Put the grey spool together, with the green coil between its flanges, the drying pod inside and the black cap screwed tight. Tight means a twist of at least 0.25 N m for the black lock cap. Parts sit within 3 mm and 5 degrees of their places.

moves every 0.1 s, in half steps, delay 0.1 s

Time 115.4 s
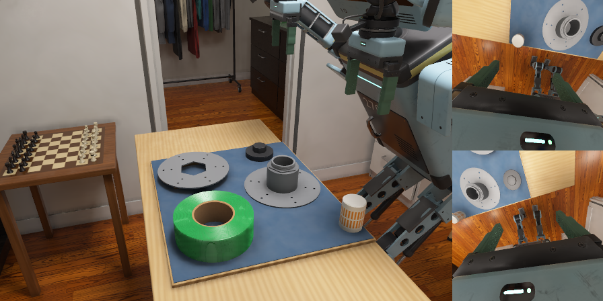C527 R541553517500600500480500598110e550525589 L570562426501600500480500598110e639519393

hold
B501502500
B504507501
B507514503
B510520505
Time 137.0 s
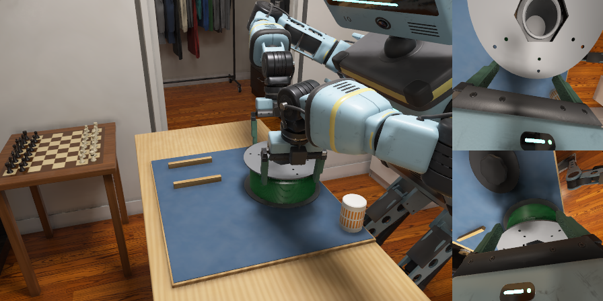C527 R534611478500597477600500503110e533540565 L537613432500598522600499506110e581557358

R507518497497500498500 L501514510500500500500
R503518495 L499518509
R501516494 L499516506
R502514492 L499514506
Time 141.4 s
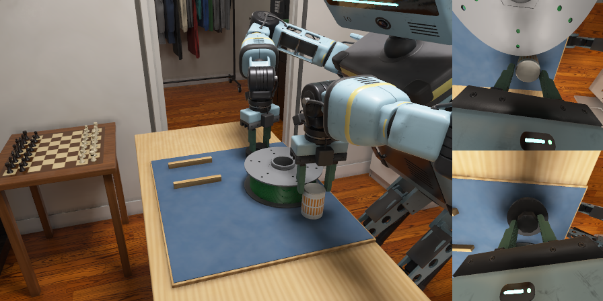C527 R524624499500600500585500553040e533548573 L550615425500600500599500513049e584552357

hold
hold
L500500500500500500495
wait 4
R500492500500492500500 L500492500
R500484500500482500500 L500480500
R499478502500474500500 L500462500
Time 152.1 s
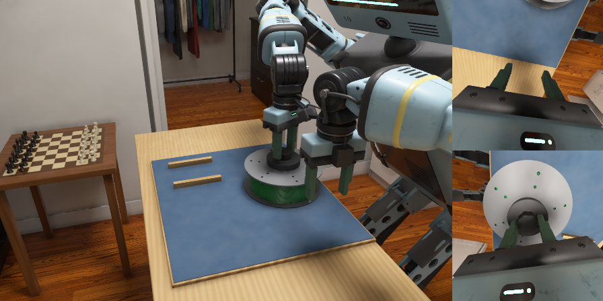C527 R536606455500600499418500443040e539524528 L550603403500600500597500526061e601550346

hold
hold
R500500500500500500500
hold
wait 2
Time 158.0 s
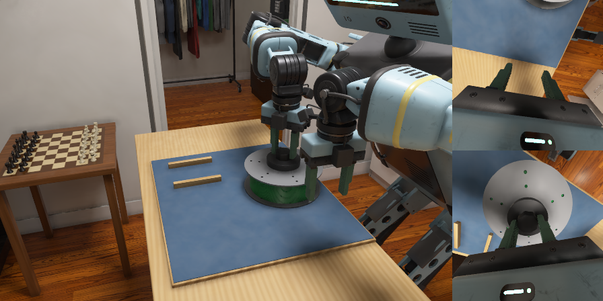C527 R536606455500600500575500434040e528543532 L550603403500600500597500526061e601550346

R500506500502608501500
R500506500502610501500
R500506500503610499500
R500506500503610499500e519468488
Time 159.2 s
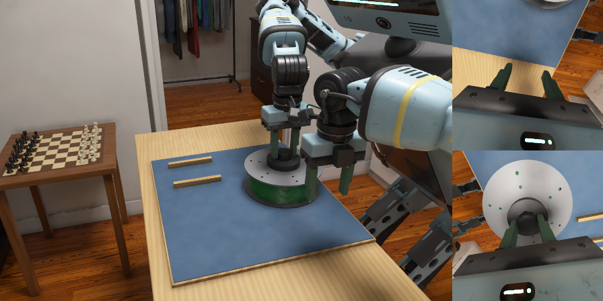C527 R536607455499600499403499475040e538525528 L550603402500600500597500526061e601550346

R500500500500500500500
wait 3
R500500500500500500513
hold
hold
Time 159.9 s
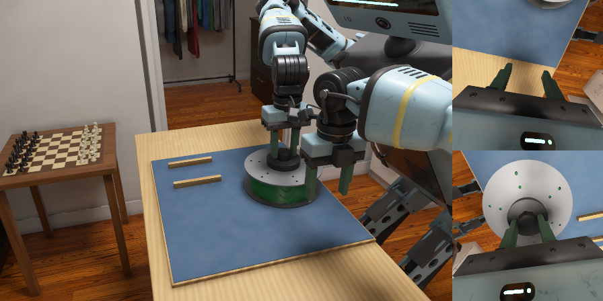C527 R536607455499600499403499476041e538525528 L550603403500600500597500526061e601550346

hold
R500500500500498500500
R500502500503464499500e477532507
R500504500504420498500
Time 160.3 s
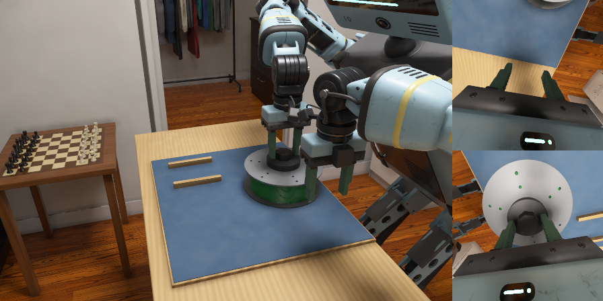C527 R536606455499600499404499472053e538525528 L550603403500600500597500526061e601550346

R499504502501396498500
R499502502498392499500
R500500500500392500500
R500500500500390500500
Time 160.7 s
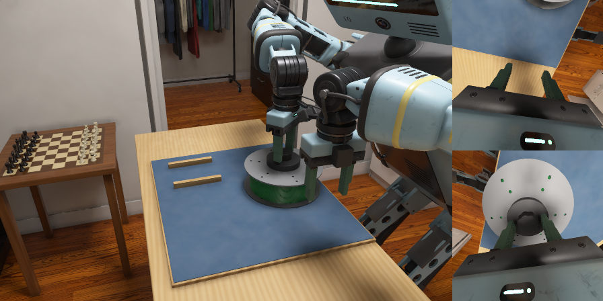C527 R536607455500600500450500414053e532534530 L550603403500600500597500526061e601550346

R500500500500390500500
R500500500500390500500e489524503
R500500500501390498500
R500500500501390498500
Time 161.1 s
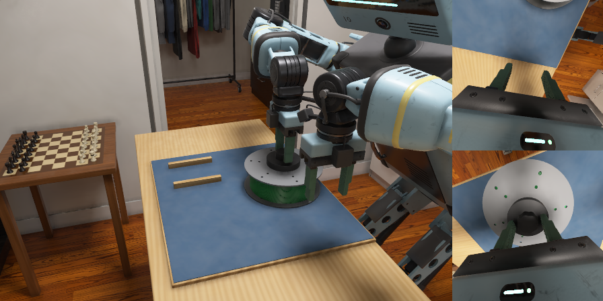C527 R536607455500600501530501405053e529541531 L550603403500600500597500526061e601550346

R500500500498390499500
R500500500498392499500e493516503
R500500500500390500500
R500500500500390500500
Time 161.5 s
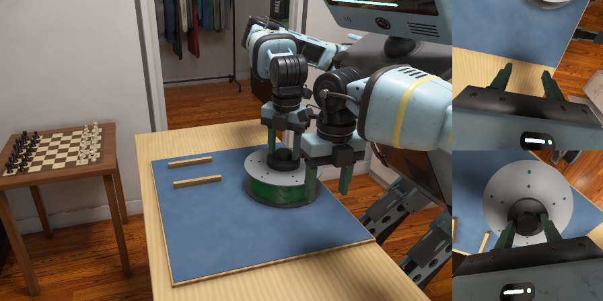C527 R536607455500600501590500457053e526546532 L550603403500600500597500526061e601550346

R500500500501390498500
R500500500500390500500
R500500500498392499500e496516500
R500500500501392498500
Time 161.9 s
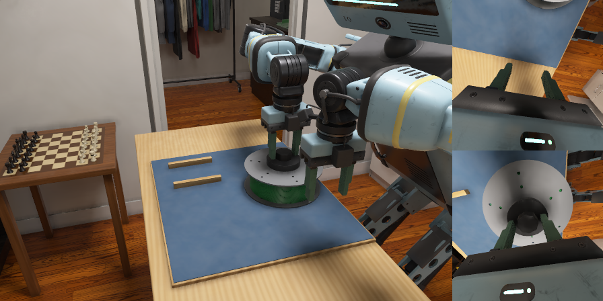C527 R536607455499600501593500538053e525551531 L550603403500600500597500526061e601550346

R500500500500390500500e499504497
R501500498498390499500
R500498500500390500500
R500500500501390498500e498512496
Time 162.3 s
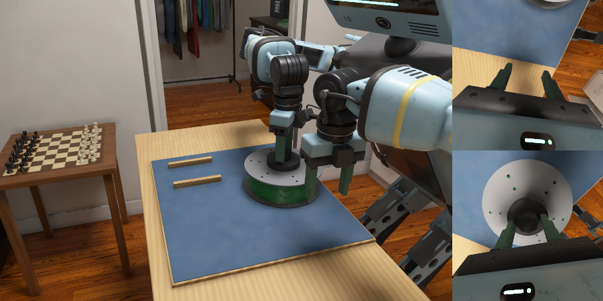C527 R536607455500600500535500594053e524553532 L550603402500600500597500526061e601550346

R500500500501390498500
R500500500500392500500
R500500500500424500500
R500500500500468500500
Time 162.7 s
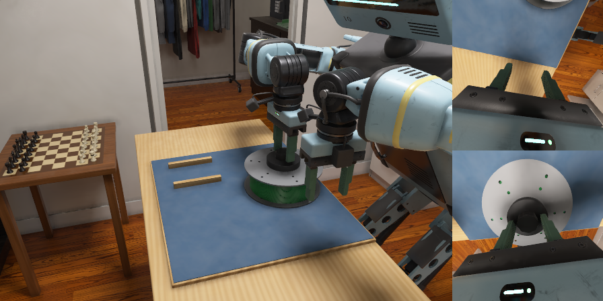C527 R536607455499600500457499591053e523557531 L550603403500600500597500526061e601550346

hold
R500500500500500500477
hold
hold
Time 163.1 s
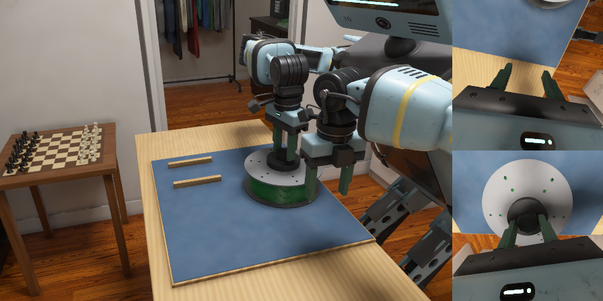C527 R536607455499600500451499587041e523558531 L550603403500600500597500526061e601550346

hold
R500500500500502500500
R500502500500534500500
R500502500500578500500
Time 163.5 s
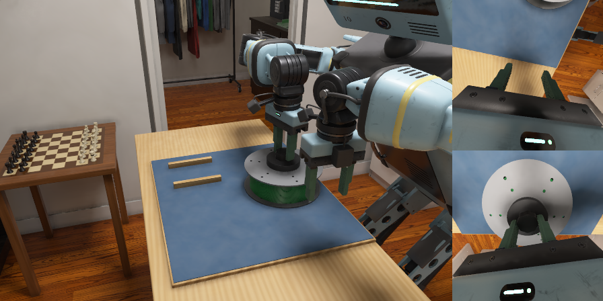C527 R536607455499600500454499589040e523557531 L550603403500600500597500526061e601550346

R500504500500602500500e503484502
R500504500500608500500
R500504500500608500500
R500504500502610501500e505478499
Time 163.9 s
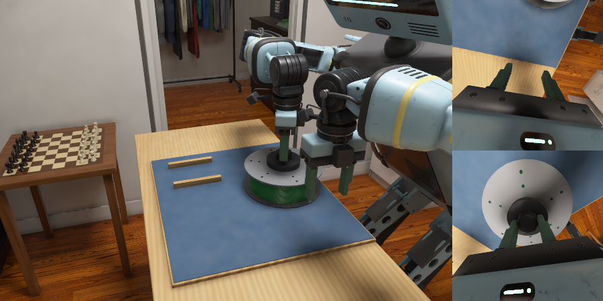C527 R536607455500600500528500596040e524555531 L550603403500600500597500526061e601550346

R500504500502610501500
R500504500502610501500
R500504500502610501500
R500504500502610501500e507478500
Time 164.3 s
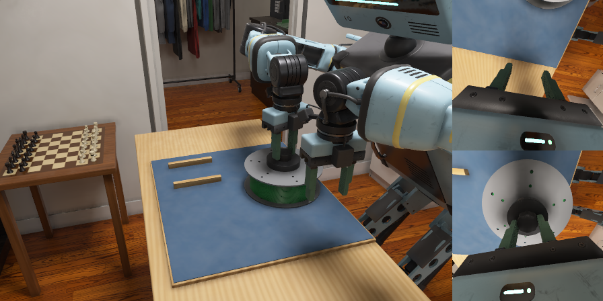C527 R536607455500600500590500544040e525551531 L550603403500600500597500526061e601550346

R500504500502610501500
R500504500502610501500
R500504500502608501500
R500504500502608501500e509474501
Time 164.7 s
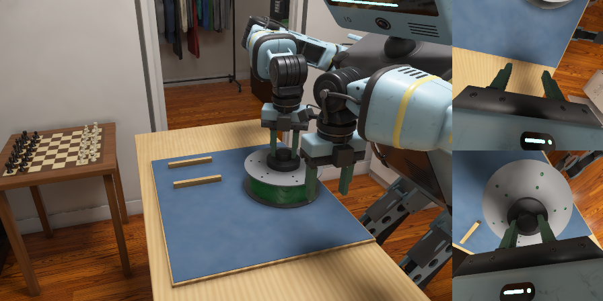C527 R536607455500600500593500464040e526546531 L550603403500600500597500526061e601550346

R500506500502610501500
R500506500502610501500
R500506500502610501500
R500506500502610501500e516468493
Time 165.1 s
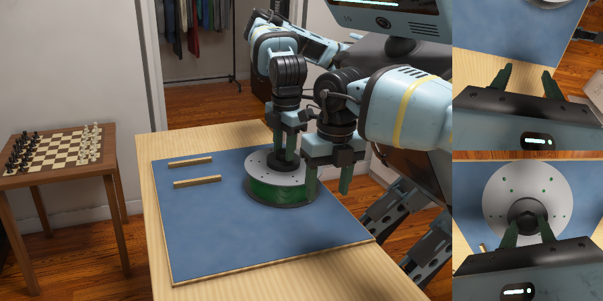C527 R536607455500600500537499407040e528541531 L550603403500600500597500526061e601550346

R500506500502610501500
R500506500503610502500
R500506500504608500500
R500506500503608499500
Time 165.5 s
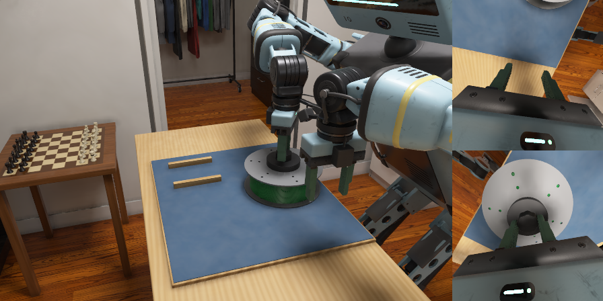C527 R536607455499600499456499410040e532534531 L550603403500600500597500526061e601550346

R500506500503610499500e523466486
R500506500503608499500
R500506500503578499500
hold
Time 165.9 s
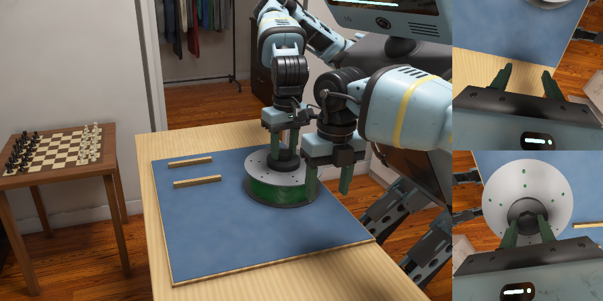C527 R536607455499600499405499468039e536527528 L550603403500600500597500526061e601550346

R500504500501506498500
hold
R500500500500500500500
hold
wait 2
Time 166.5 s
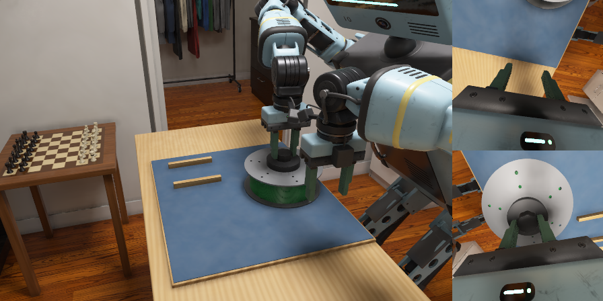C527 R536607455499600500403499475039e537526528 L550603403500600500597500526061e601550346

hold
R500500500500500500513
hold
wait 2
R500502500501476498500
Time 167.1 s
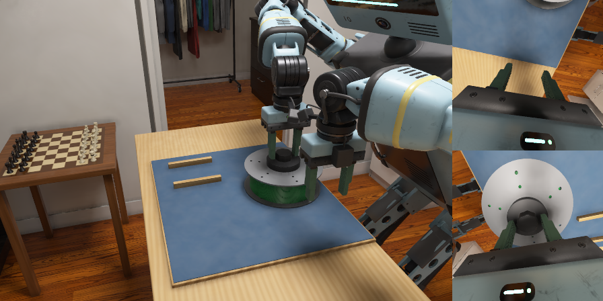C527 R536607455499600500403499475052e537526528 L550603403500600500597500526061e601550346

R500504500501436498500
R500504500501408498500
R500502500500398500500
R500500500498398499500
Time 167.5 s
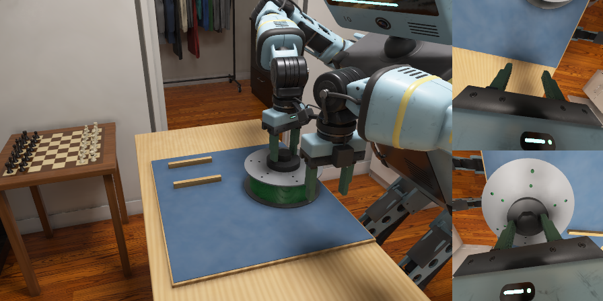C527 R536608455500600500421500438052e534530529 L550603403500600500597500526061e601550346

R500500500500398500500
R500500500500398500500e488522504
R500498500500398500500
R500498500500400500500
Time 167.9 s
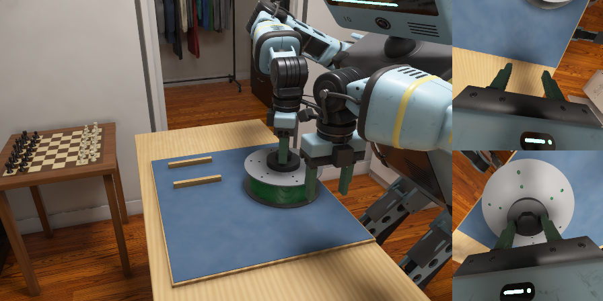C527 R536608455500600500486500401052e531536530 L550603403500600500597500526061e601550346

R500500500501398498500
R500500500501398498500
R500500500498398499500e492520502
R500500500498398499500
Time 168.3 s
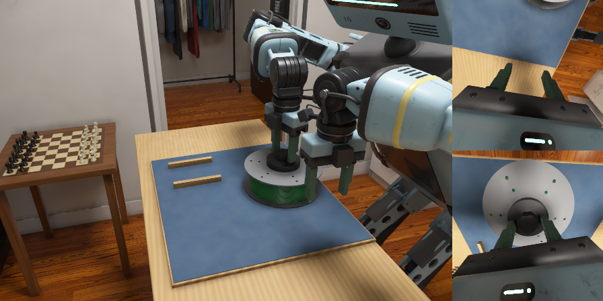C527 R536607455500600501559501419052e528542531 L550603403500600500597500526061e601550346

R500500500500400500500
R500500500500400500500
R498500499500398500500
R500500500501398498500e495516501
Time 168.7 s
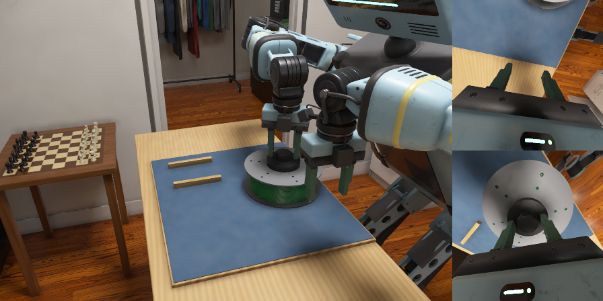C527 R536607455499600501598501482052e526547531 L550603403500600500597500526061e601550346

R500500500501398498500
R501500498498398499500
R500500500498398499500
R499500502500398500500e497514498
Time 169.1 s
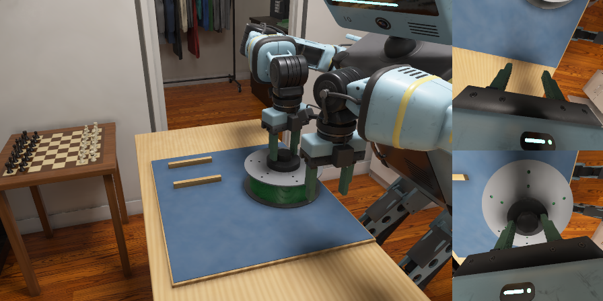C527 R536607455500600500583500556052e525551531 L550603402500600500597500526061e601550346

R500500500500398500500
R501500498500422500500
R500500500500462500500
hold
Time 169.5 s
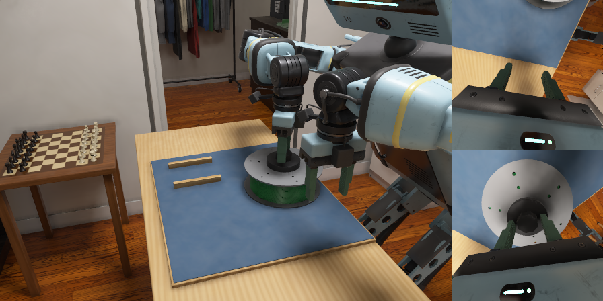C527 R536607455499600500527500596052e524555531 L550603403500600500597500526061e601550346

hold
R500500500500502500477
hold
hold
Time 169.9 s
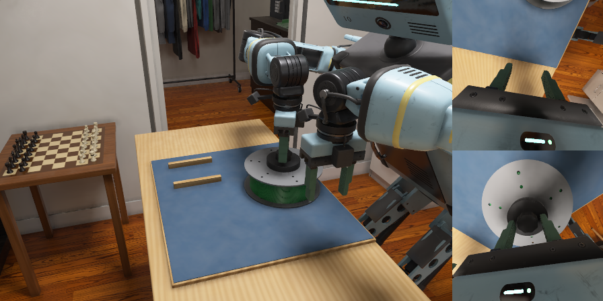C527 R536607455499600500523500597044e524555531 L550603403500600500597500526061e601550346

hold
R500500500500524500500
R500502500500566500500e504486498
R500504500500594500500
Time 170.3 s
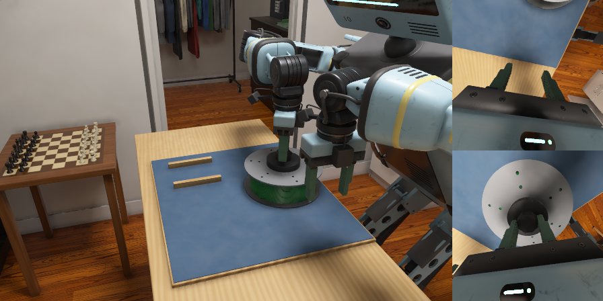C527 R536607455499600500530500595039e524555531 L550603403500600500597500526061e601550346

R500504500500602500500
R500504500500604500500
R500504500500604500500e506478501
R500504500502606501500
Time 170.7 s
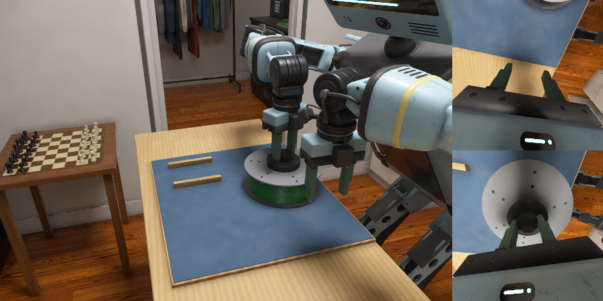C527 R536607455500600500587500550039e525551532 L550603403500600500597500526061e601550346

R500504500502606501500
R500504500500604500500
R500506500500604500500e508478498
R500506500502604501500
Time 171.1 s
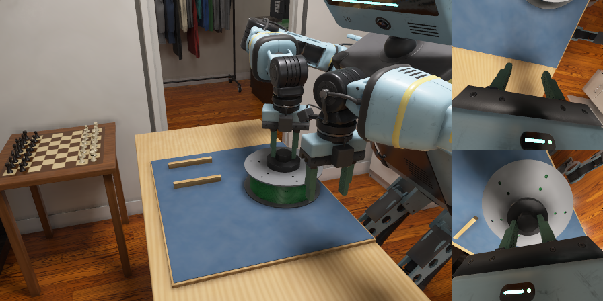C527 R536607455500600500596500473039e526547532 L550603403500600500597500526061e601550346

R500506500502606501500
R500506500502606501500
R500506500502604501500
R500506500502604501500e513472494
